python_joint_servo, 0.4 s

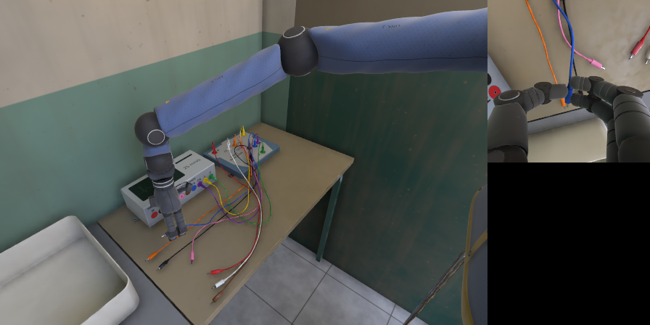R joints 82 3 -108 63 -67 8 -7, 840 136 77, -8 11 -99, -92 37 12, 3, tips 0 -13 158, 15 11 159, -15 14 160. Torso joints 930. Base. Camera 309 453 778, 48 -64 -60, -81 -59 -2
arm.servo_j([1.424, 0.051, -1.880, 1.093, -1.166, 0.132, -0.114])
arm.gripper.move(0.003)
arm.move_thumb(0.000, -0.013, 0.158)
arm.move_index(0.015, 0.011, 0.159)
arm.move_middle(-0.015, 0.014, 0.160)
torso.move(0.930)
base.move(0.000, 0.000, 0.000)

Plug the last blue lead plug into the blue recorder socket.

arm.servo_j([1.411, 0.182, -1.817, 1.166, -1.226, 0.046, 0.294])
arm.gripper.move(0.000)
arm.move_thumb(0.000, -0.003, 0.153)
arm.move_index(0.015, 0.004, 0.156)
arm.move_middle(-0.015, 0.004, 0.155)
base.move(0.000, 0.000, 0.001)
